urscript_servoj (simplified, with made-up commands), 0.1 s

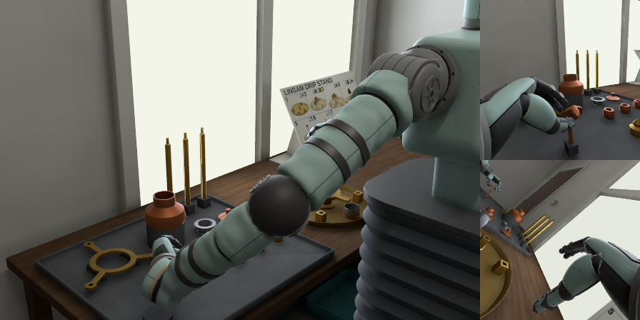R joints 23 17 17 66 113 -88 -62, 529 -246 133, 36 53 -77, 38 67 64, 81, tips 13 -9 103, 20 89 104, 5 89 105. L joints 4 66 -40 65 -4 60 74, 389 433 96, 29 -76 -58, -91 -2 -42, 21, tips 13 -22 105, 20 -56 105, 6 -56 106. Torso joints 347. Base. Camera -409 1063 698, 66 -66 -36, -71 -70 0
right: servoj([0.4043, 0.3051, 0.3017, 1.1474, 1.9673, -1.5382, -1.0810])
right: rq_move(0)
right: set_thumb([0.013, -0.009, 0.103])
right: set_index([0.020, 0.089, 0.104])
right: set_middle([0.005, 0.089, 0.105])
left: servoj([0.0771, 1.1555, -0.7056, 1.1397, -0.0742, 1.0418, 1.2851])
left: rq_move(188)
left: set_thumb([0.013, -0.022, 0.105])
left: set_index([0.020, -0.056, 0.105])
left: set_middle([0.006, -0.056, 0.106])
set_torso([0.347])
set_base([0.000, 0.000, 0.0000])

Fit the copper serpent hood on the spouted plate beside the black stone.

right: servoj([0.4038, 0.3051, 0.3016, 1.1482, 1.9675, -1.5383, -1.0807])
right: set_thumb([0.013, -0.010, 0.103])
left: servoj([0.0768, 1.1356, -0.7026, 1.1525, -0.0632, 1.0057, 1.2827])
left: rq_move(223)
left: set_thumb([0.013, -0.028, 0.105])
left: set_index([0.020, -0.052, 0.105])
left: set_middle([0.006, -0.050, 0.106])
set_base([0.000, 0.000, 0.0004])
